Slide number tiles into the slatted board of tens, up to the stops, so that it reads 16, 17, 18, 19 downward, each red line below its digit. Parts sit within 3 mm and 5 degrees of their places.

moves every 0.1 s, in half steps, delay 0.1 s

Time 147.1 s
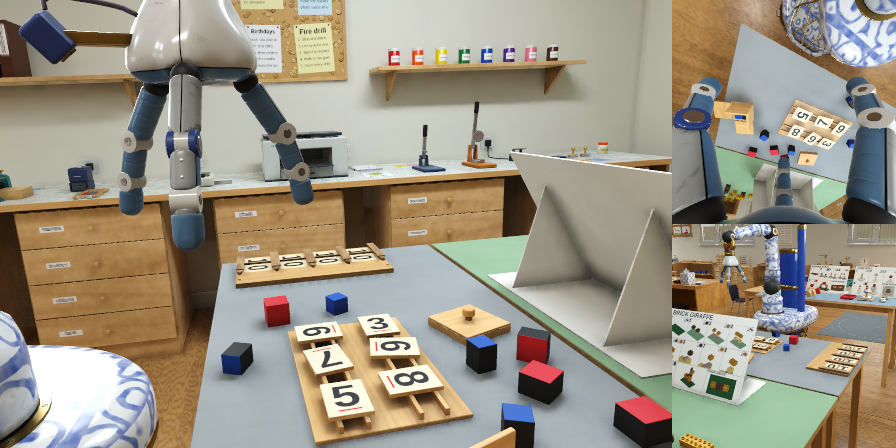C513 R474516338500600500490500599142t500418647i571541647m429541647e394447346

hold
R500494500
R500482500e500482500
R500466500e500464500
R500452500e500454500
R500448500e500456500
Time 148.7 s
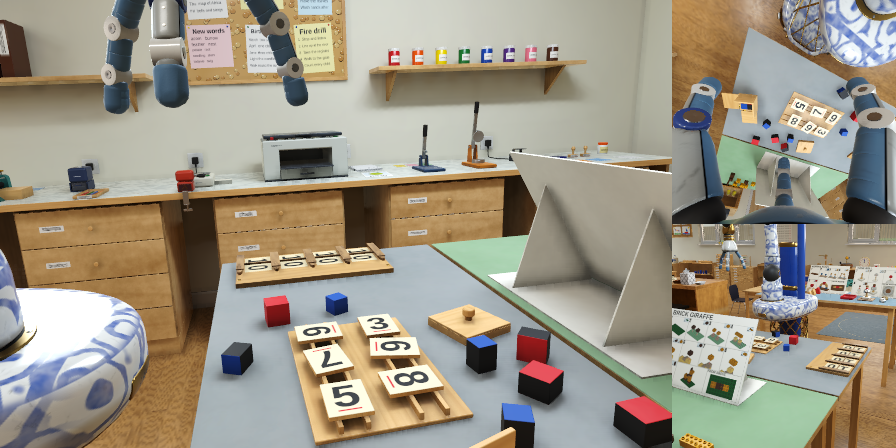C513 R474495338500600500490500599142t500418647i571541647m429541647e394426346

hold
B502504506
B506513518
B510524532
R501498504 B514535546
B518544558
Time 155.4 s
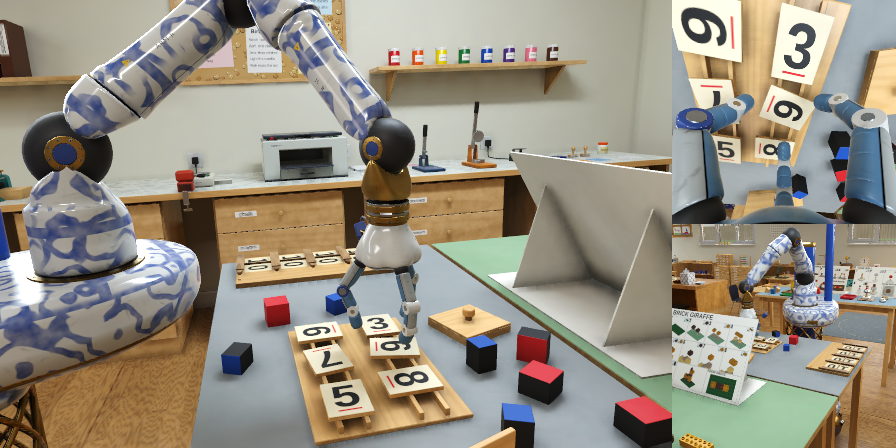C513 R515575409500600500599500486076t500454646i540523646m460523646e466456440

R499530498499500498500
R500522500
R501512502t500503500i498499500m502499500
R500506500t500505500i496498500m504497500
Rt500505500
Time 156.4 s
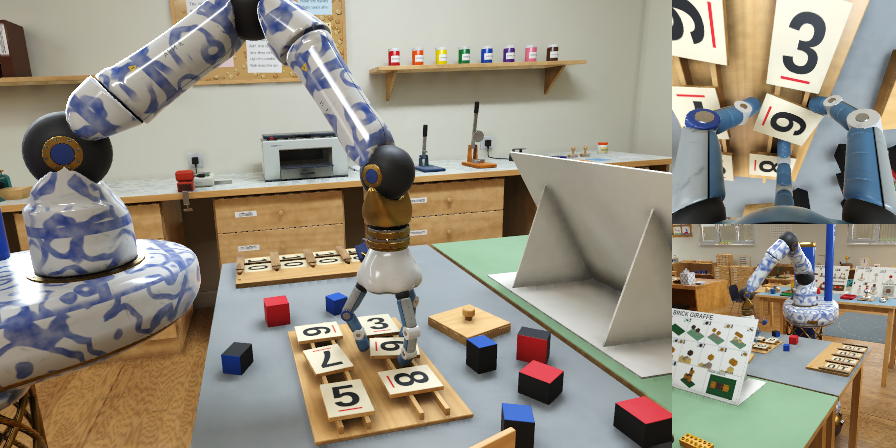C513 R515583409500600500599500486062t500462647i534520646m466520646e470460439

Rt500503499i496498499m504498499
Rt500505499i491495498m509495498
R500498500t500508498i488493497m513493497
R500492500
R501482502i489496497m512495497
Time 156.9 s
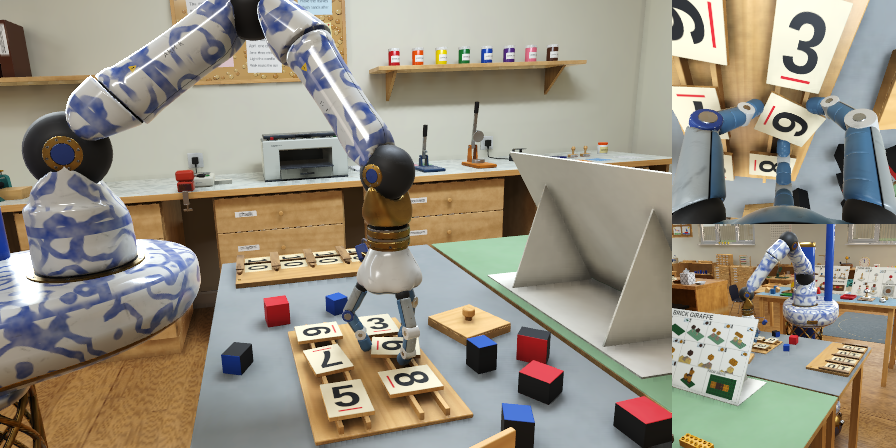C513 R515582409500600500599500486056t500466646i532517646m467518646e470460439

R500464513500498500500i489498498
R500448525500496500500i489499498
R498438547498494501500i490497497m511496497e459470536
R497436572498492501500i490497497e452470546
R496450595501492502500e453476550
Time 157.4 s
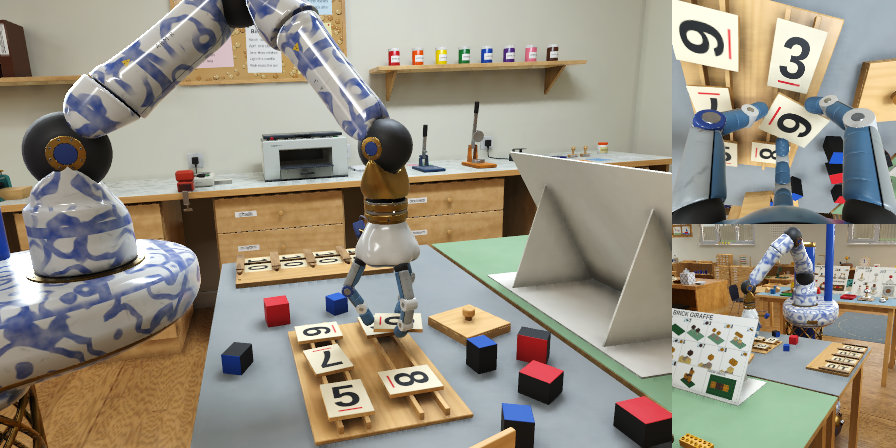C513 R515572414501600500599499488052t500471645i532516646m467516646e463454443

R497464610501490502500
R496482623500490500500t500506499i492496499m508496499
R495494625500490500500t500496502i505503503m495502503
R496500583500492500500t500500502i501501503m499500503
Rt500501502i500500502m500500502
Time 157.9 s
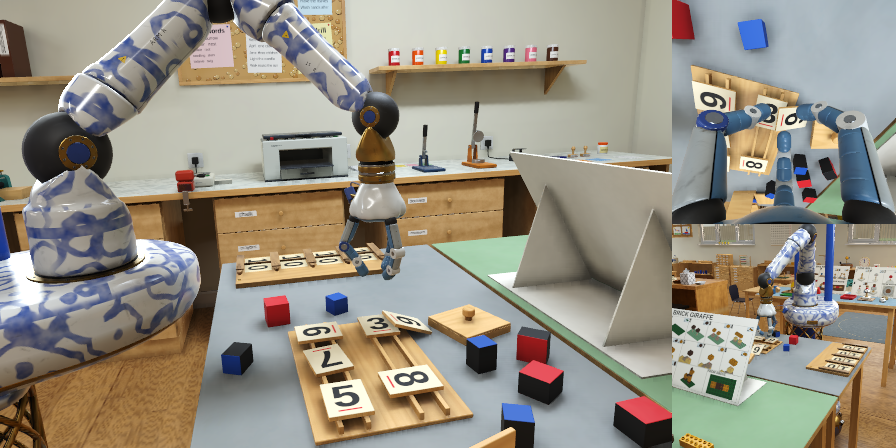C513 R514564443501600499600499497035t500474645i522513644m478513644e453451457

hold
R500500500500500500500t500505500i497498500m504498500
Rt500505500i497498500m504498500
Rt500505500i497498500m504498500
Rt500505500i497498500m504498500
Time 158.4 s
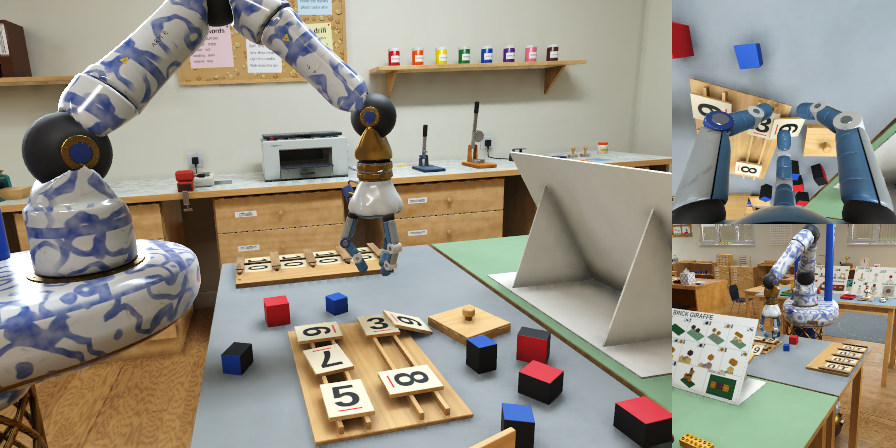C513 R514564447500600499600500499031t500477647i521512646m479512646e452452458

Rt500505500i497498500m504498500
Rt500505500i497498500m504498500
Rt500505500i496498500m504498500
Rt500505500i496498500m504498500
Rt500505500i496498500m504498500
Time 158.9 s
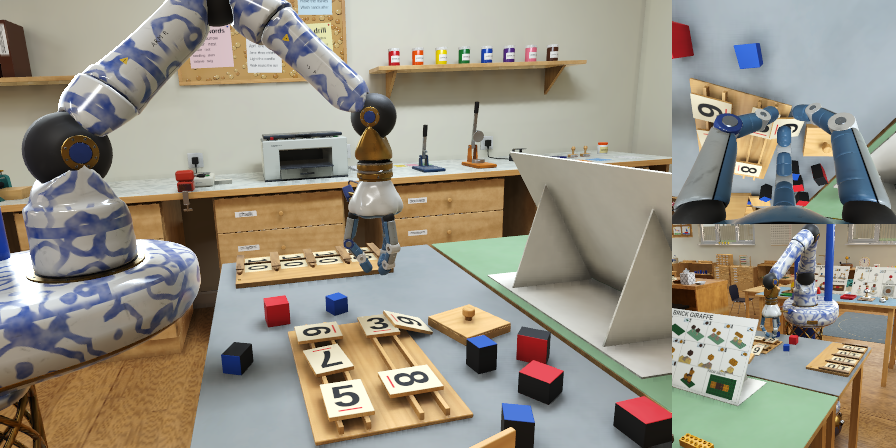C513 R514564447500600499600500499020t500484647i517510646m484509646e452451458

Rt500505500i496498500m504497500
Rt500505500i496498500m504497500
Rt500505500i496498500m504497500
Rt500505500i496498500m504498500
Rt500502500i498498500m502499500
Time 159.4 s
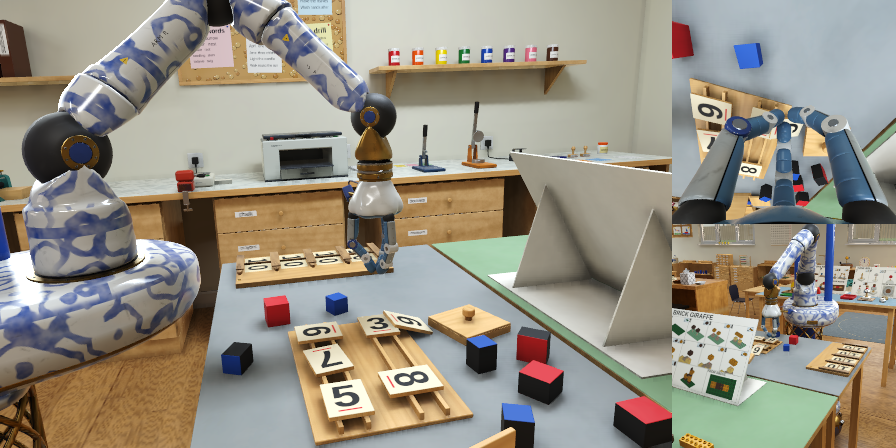C513 R514564447500600499600500499005t500493647i511507646m490505647e452451458

Rt500490500i504502500m495503500
R501500497501498502500t500484499i509505500m490505499
R505502494499498504500t500481500i514508500m486508500
R508506491499496504500t500482500i516509500m484509500
R509508489498494507500t500482500i516509500m483510500
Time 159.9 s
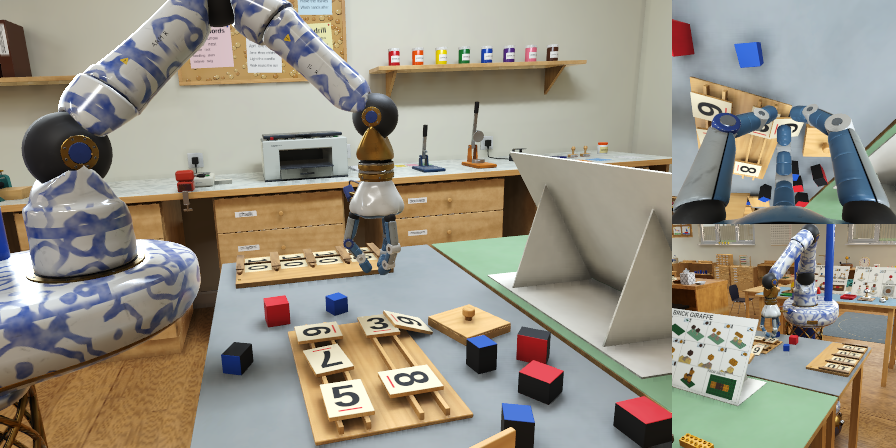C513 R515565446499600499600501499023t500480647i517510646m484509646e453452458

R513508488499494509500t500482500i516509500m483510500
R513508488499494509500t500485500i514508500m486508500
R513510488500492508500i509505500
R513510488500492508500t500496500
R512510486499494509500
